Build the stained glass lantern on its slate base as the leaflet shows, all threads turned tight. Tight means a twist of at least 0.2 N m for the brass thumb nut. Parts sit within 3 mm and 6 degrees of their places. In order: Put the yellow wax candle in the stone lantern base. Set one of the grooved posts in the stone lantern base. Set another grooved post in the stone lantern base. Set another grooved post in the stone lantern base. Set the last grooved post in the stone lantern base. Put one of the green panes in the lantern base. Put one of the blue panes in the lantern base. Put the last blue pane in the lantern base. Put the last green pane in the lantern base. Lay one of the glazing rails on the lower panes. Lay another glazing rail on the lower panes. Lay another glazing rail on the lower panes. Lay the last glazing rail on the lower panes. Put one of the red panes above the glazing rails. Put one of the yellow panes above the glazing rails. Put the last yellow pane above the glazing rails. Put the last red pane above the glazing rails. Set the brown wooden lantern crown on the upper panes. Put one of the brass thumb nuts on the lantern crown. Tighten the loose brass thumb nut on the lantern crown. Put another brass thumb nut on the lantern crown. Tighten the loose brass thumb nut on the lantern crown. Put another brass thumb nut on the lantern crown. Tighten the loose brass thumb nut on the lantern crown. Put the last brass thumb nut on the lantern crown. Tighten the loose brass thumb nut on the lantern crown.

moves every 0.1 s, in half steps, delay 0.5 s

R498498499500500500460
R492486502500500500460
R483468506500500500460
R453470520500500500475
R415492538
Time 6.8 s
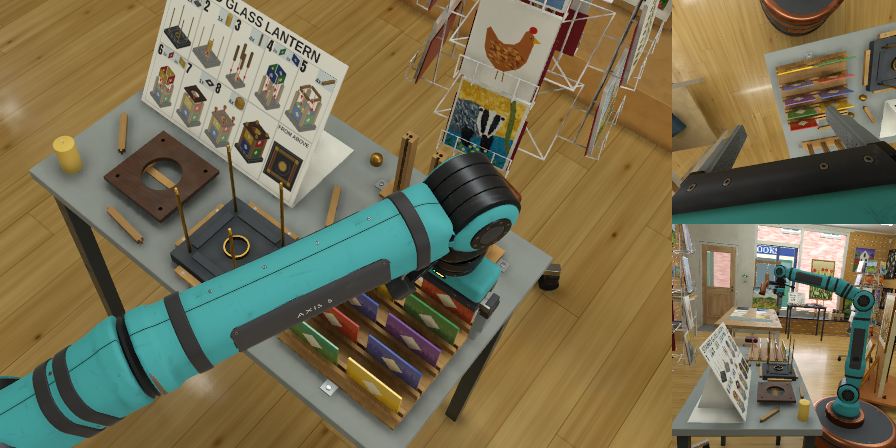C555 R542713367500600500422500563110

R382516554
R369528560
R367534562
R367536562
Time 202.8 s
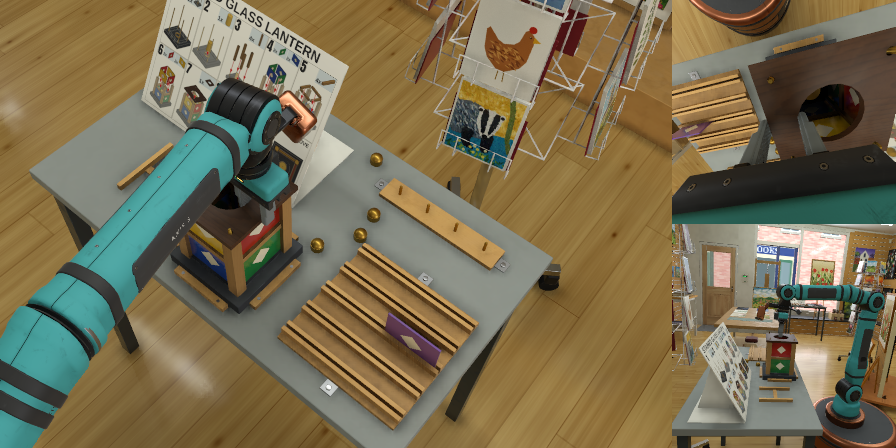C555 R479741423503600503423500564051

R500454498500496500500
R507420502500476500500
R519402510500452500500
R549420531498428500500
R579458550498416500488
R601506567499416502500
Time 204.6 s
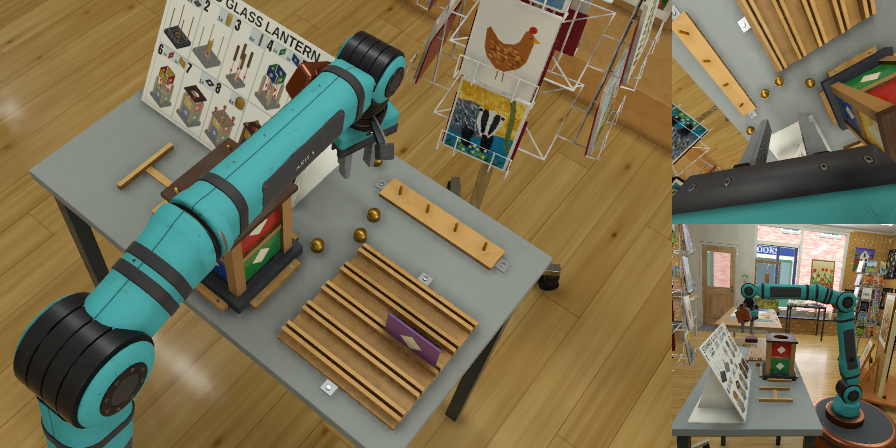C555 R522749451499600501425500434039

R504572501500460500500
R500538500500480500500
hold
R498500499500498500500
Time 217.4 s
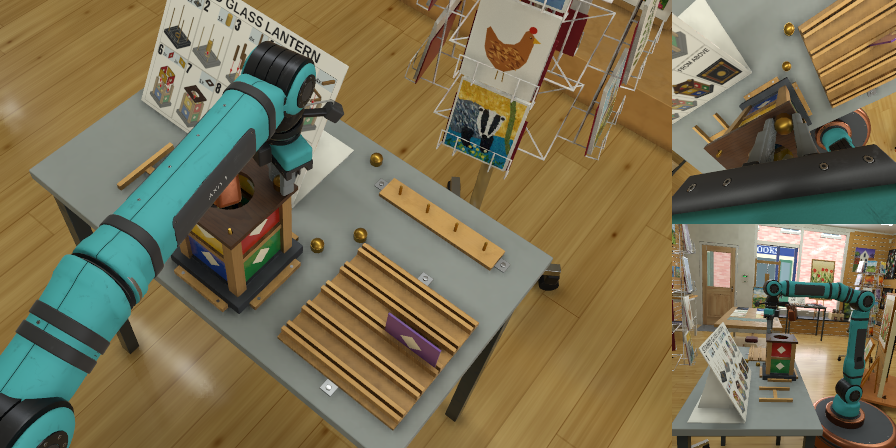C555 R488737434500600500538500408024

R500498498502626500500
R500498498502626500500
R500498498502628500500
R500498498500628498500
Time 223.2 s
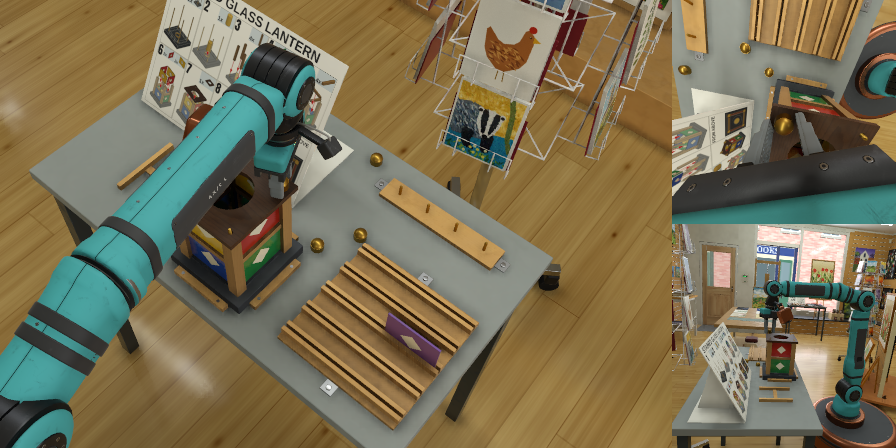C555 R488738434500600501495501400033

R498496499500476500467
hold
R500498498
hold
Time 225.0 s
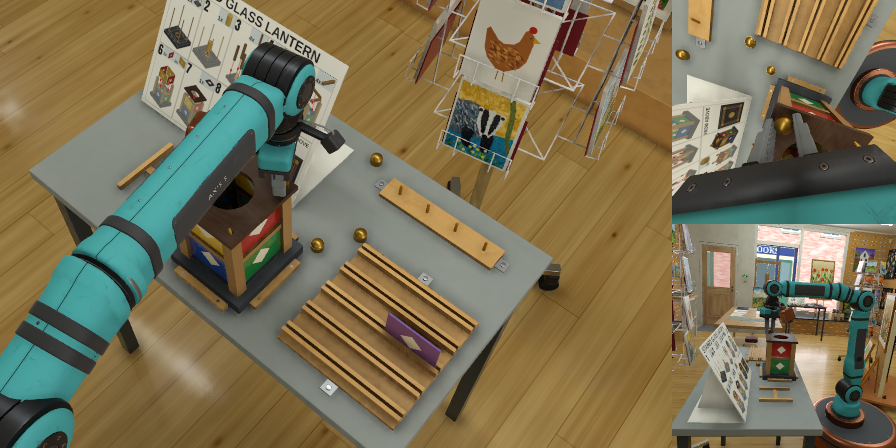C555 R488738434500600500468500405025

R500498498500626500500
R500498498500628500500
R500498498500628498500
R500498498500628498500
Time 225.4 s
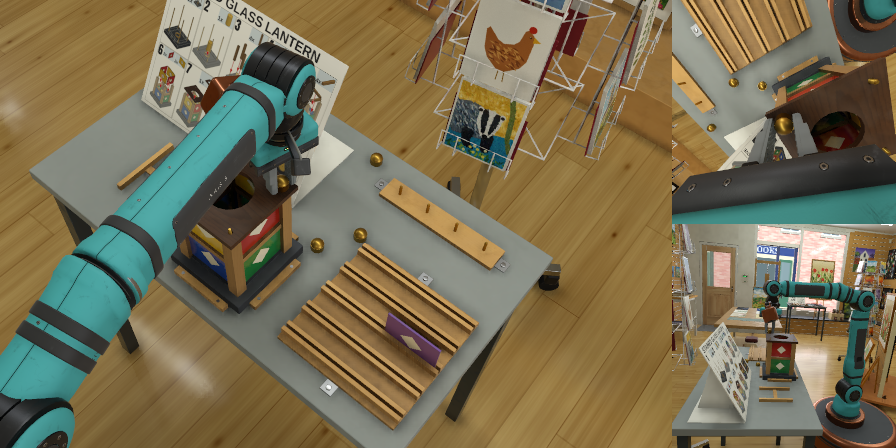C555 R488738434500600500409500459025

R500498498500628498500
R500498498500628498500
R500498498500628498500
R500498498500626498500
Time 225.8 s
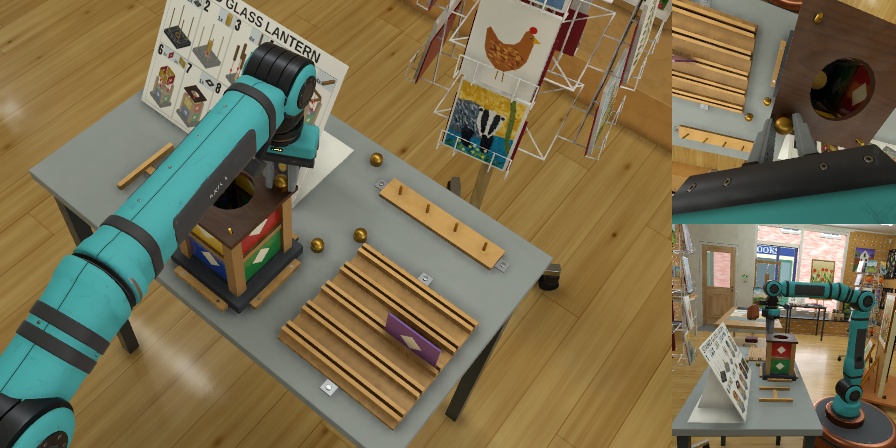C555 R488738434499600500407500537025

R500498498500626500500
R500498498500626500500
R500498498500628500500
R500498498500628500500
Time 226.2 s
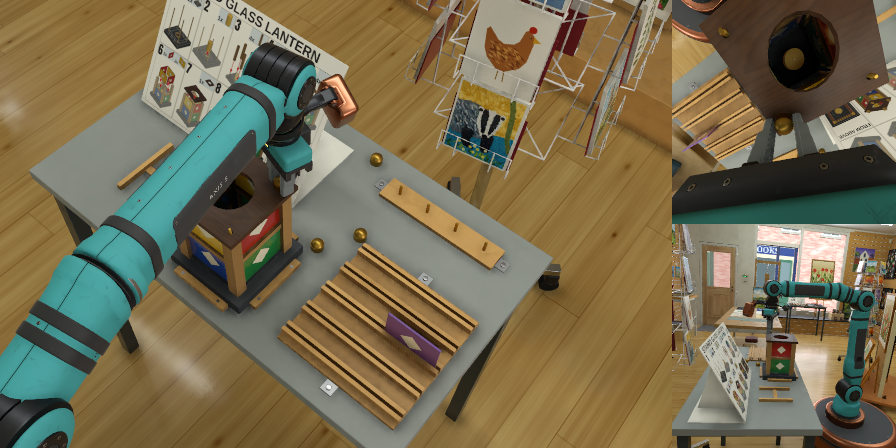C555 R488738434500600500464500593025

R500498498500628500500
R500498498500628500500
R500498498500628500500
R500498498500628500500
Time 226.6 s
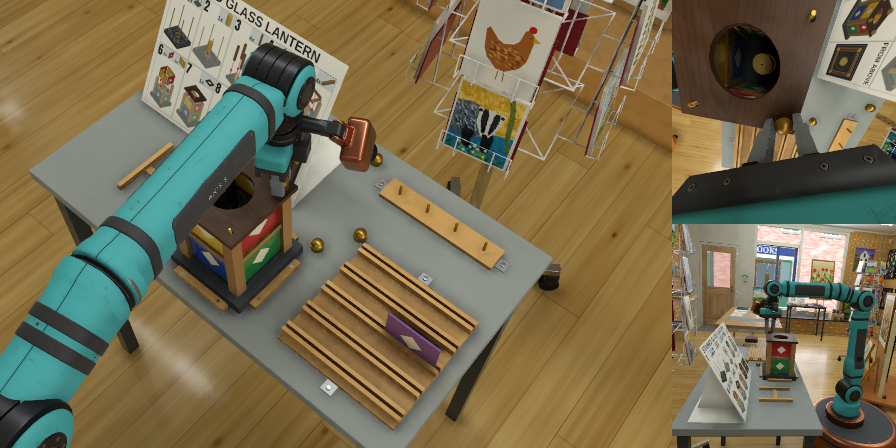C555 R488738434500600501543500590025

R500498498500606500500
R500498498500564500500
R500498498500524500510
R500498498500504500508
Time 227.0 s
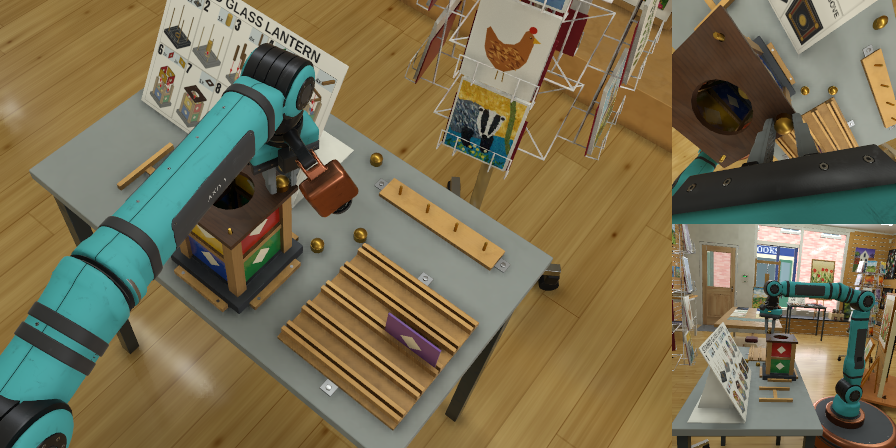C555 R488738434500600500595500530025

hold
hold
hold
hold
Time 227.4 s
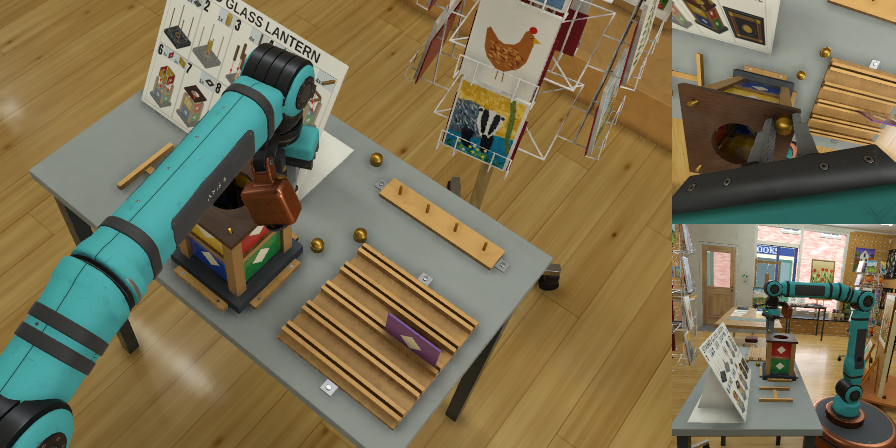C555 R488738434500600500596500473025

R500498498500454500500
R500498498500410500500
R500498498500378500500
R500496498500372500500
R498496499500372500500
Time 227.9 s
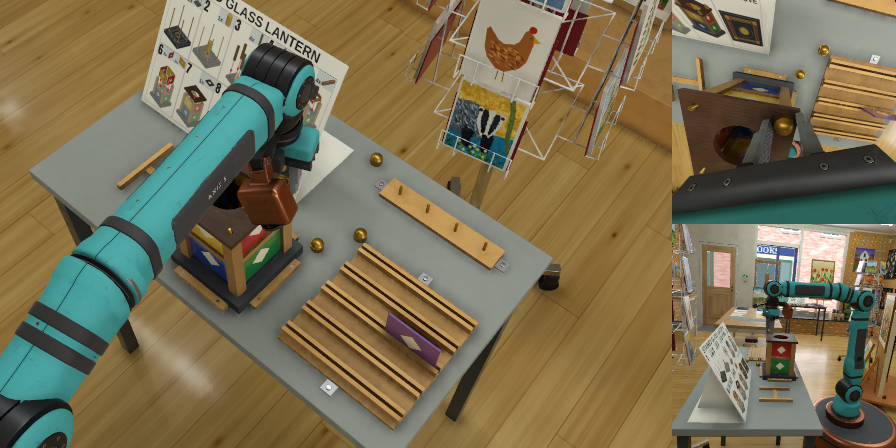C555 R488738434500600500596500473033

R498498499500372500500
R500498498500372500500
R499498496500372500500
R499498496502374500500
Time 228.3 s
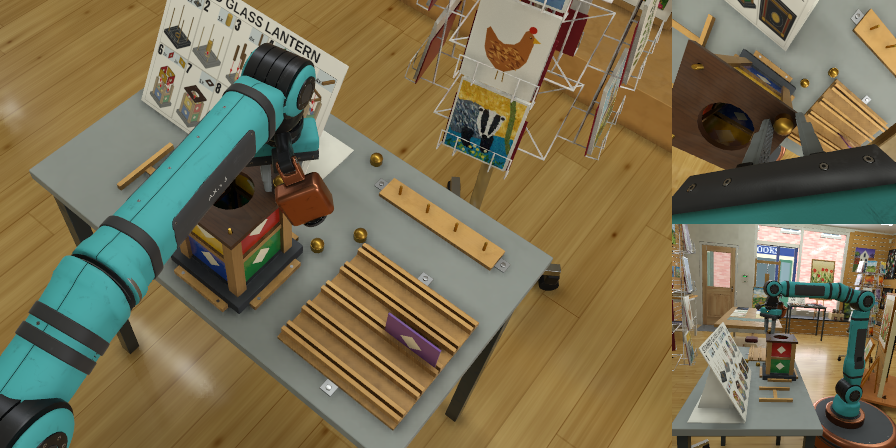C555 R488738434500600500593500537033

R500498498502374500500
R500498498502372500500
R500498498502372500500
R500498498500372500500
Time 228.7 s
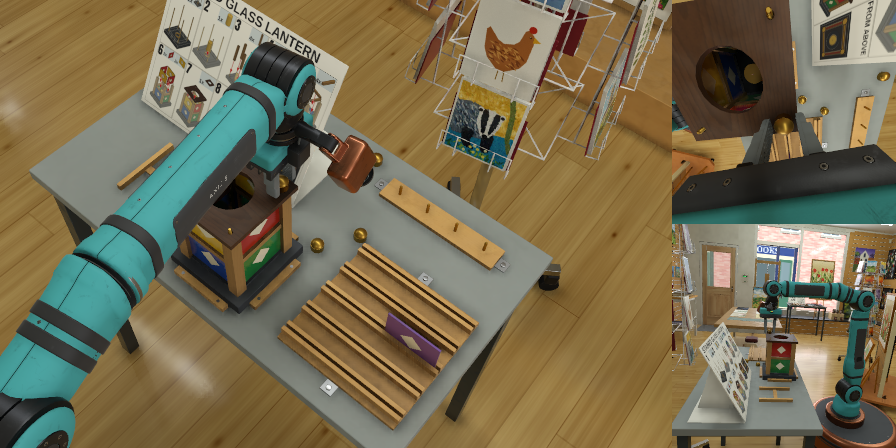C555 R488738434500600499537501593033

R500496498500374500500
R500498498500374500500
R500498498502374501500
R499498496500372502500
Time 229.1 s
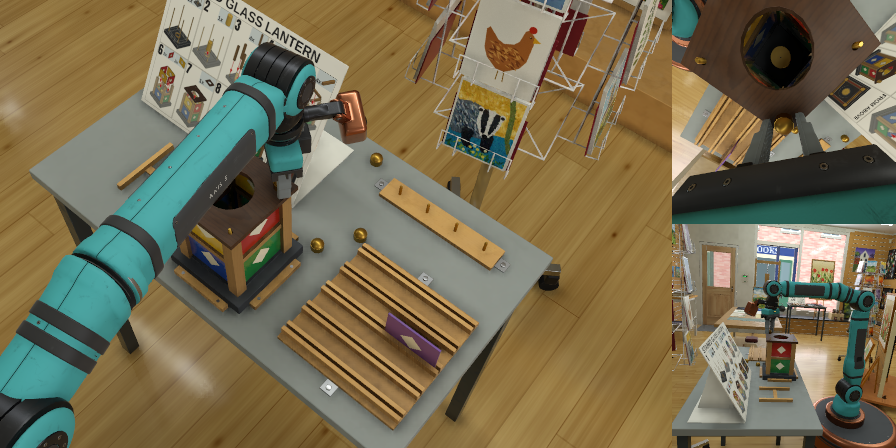C555 R488738434500600500457500591033

R500498498500372500500
R500498498500372500500
R500498498500374500500
R500496498500374502500
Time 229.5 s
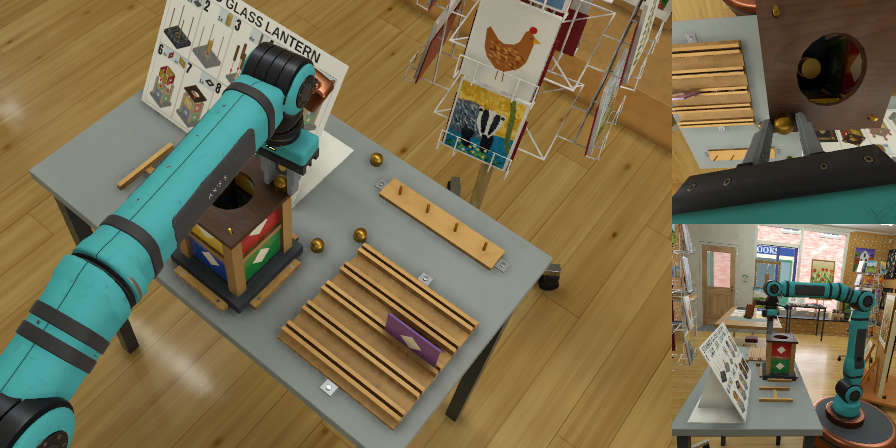C555 R488738434500600500405500532033

R500498498500372500500
R500498498500372500500
R500498498500372500500
R500496498498374500500
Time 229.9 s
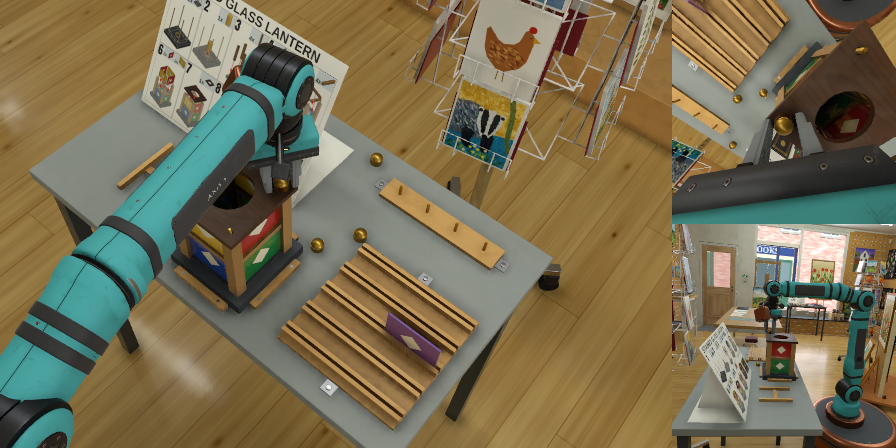C555 R488738434500600500412500452033

R500498498498374500500
R498498499500372500500
R498498499500372500500
R500496498500392500500
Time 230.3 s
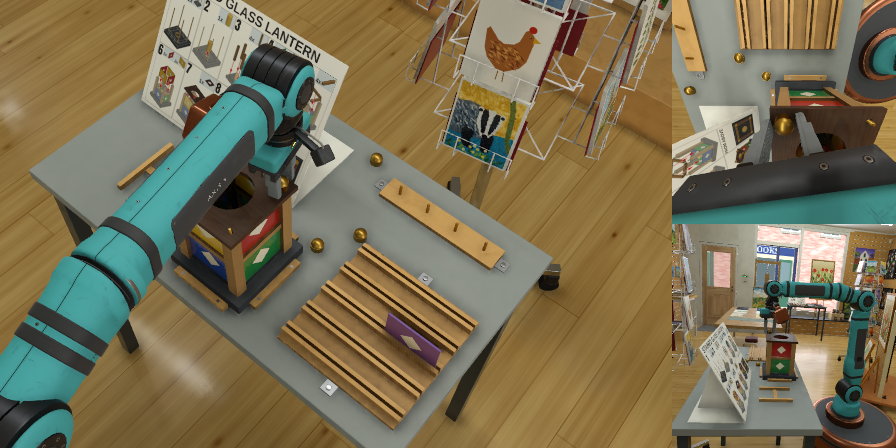C555 R488738434500600500474501403033

R500498498500436500500
R500498498500476500467
hold
hold
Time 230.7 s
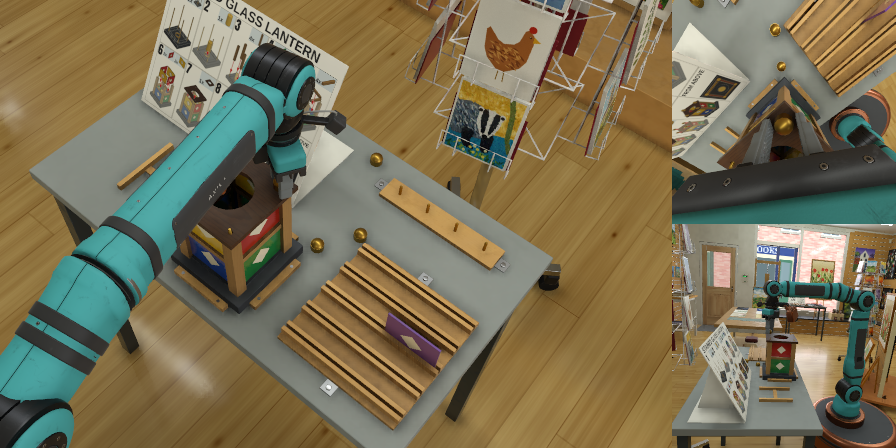C555 R488738434500600501553501415033

hold
hold
hold
R500498498500546500500
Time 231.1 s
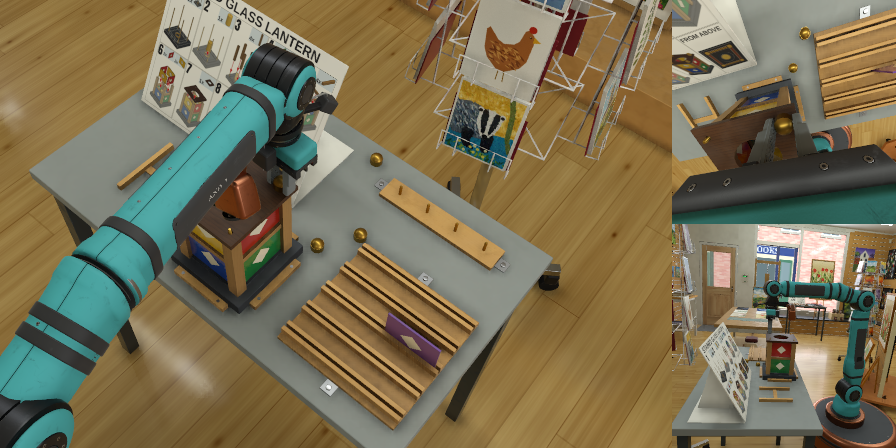C555 R488738434500600500575501434024

R500498498500590500500
R500498498500622500500
R500498498500626500500
R500498498500628500500
R500498498500628500500
R500498498500628500500
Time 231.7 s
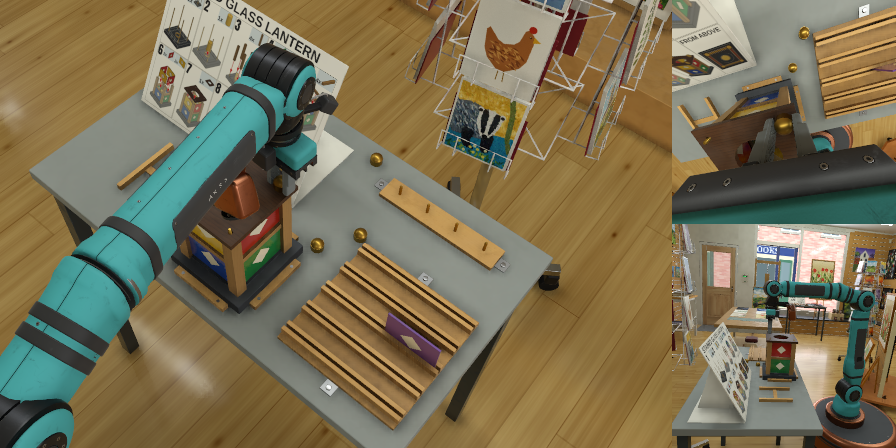C555 R488738434500600500563500423024

R500498498500628500500
R500498498500628500500
R500498498502626500500
R500498498502626500500
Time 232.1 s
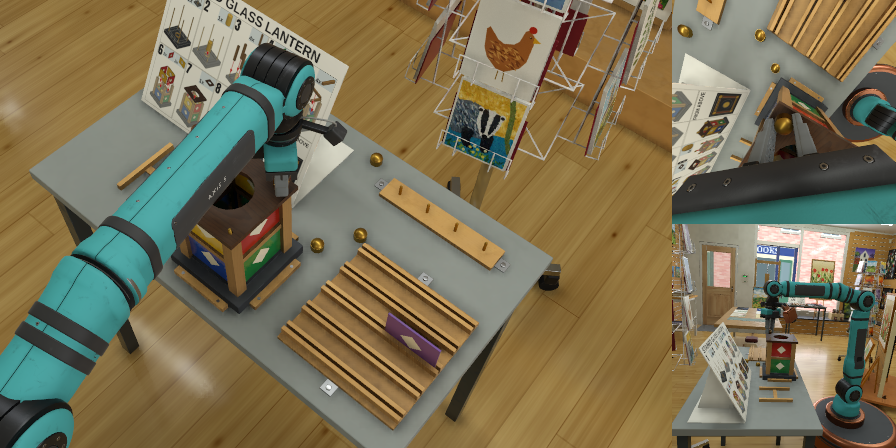C555 R488738434500600500488500401024

R500498498502626500500
R500498498502628500500
R500498498500628500500
R500498498500628500500
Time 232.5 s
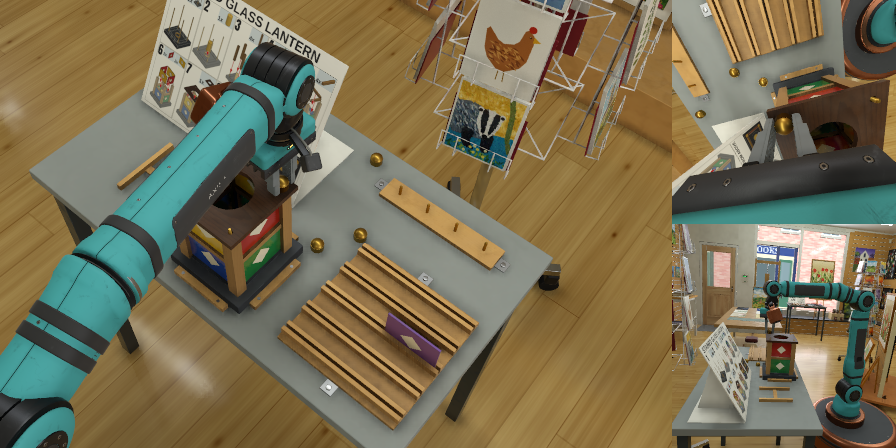C555 R488738434500600499419500441024

R500498498500628500500
R500498498500628498500
R500498498500628498500
R500498498500626498500
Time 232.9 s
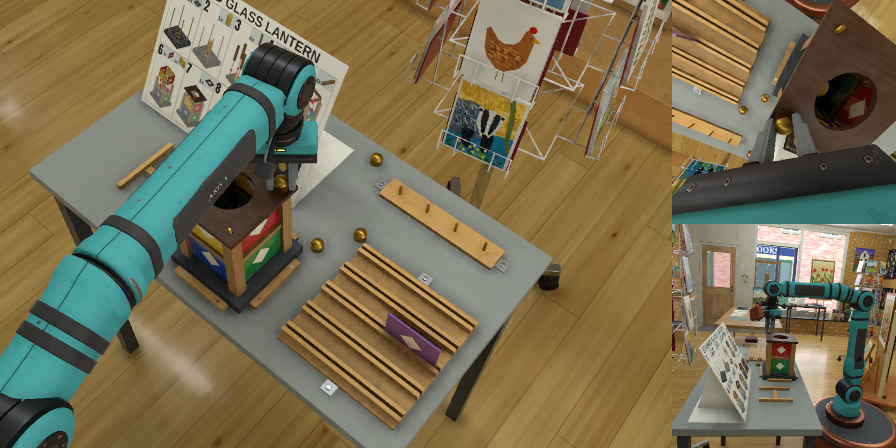C555 R488738434500600500402500518024

R500498498500626498500
R500498498500626500500
R500498498500628500500
R500498498500628500500
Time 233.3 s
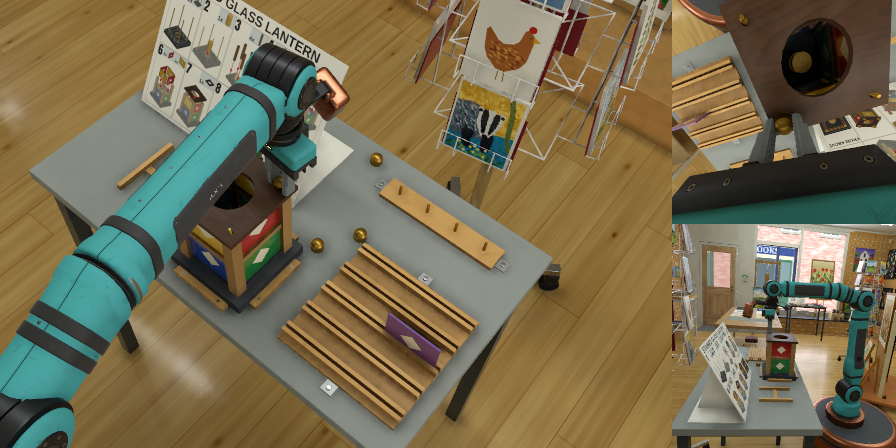C555 R488738434499600500446500584024

R500498498498628500500
R500498498498628500500
R500498498498628500500
R500498498500628500500
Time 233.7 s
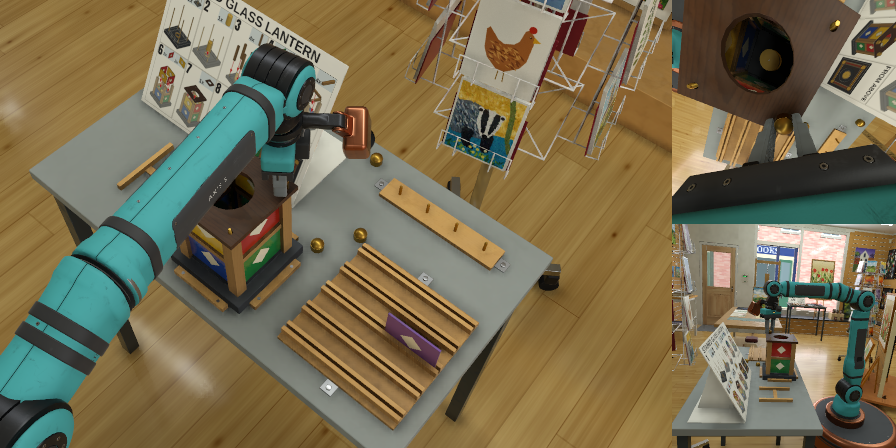C555 R488738434500600501523500597024

R500498498500626500500
R500498498500606500500
R500498498500564500500
R500498498500526500510
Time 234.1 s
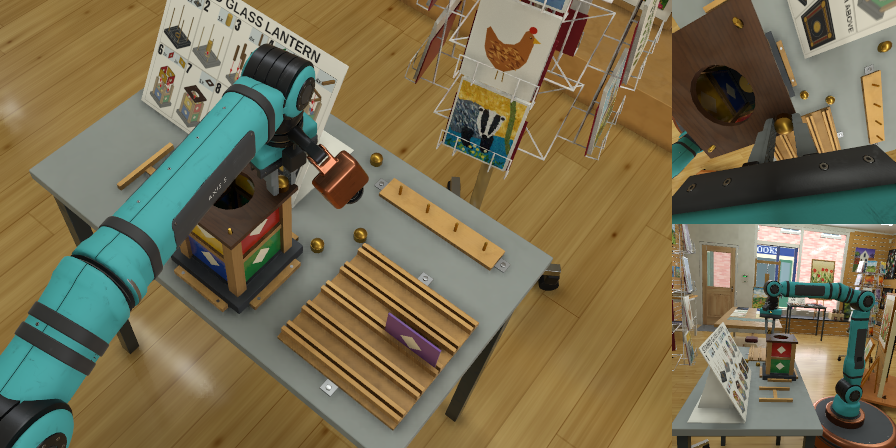C555 R488738434500600500587500549024

R500498498500504500509
hold
hold
hold
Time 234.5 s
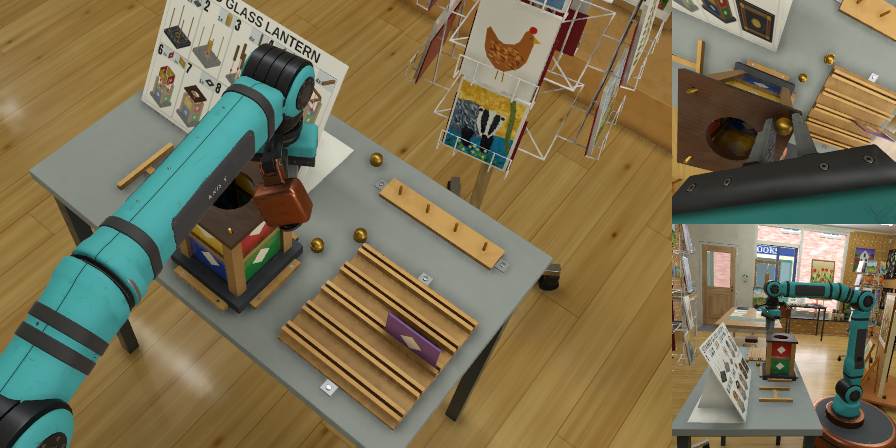C555 R488738434500600500597500477024

hold
R500496498500454500500
R500496498500410500500
R500498498500378500500
